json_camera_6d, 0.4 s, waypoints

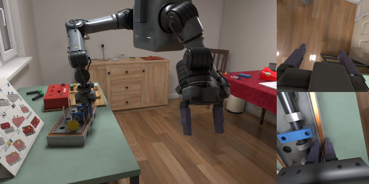R -253 117 1071, 8 94 32, 100 -9 0, 16. L 185 108 595, 4 99 -15, -95 0 -30, 94. Base. Camera 511, 1 -95 -31
{"right": {"position": [-0.253, 0.117, 1.071], "rotation": [-0.025, -0.315, 0.949, 0.996, -0.088, -0.003], "gripper": 0.016}, "left": {"position": [0.185, 0.108, 0.595], "rotation": [0.299, -0.154, -0.942, -0.953, -0.002, -0.302], "gripper": 0.094}, "base": [0.000, 0.000, 0.000]}

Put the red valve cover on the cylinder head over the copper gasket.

{"right": {"position": [-0.260, 0.071, 1.066], "rotation": [-0.034, -0.315, 0.948, 0.996, -0.091, 0.005], "gripper": 0.016}, "left": {"position": [0.185, 0.108, 0.595], "rotation": [0.299, -0.154, -0.942, -0.953, -0.002, -0.302], "gripper": 0.094}, "base": [0.000, 0.000, 0.000]}
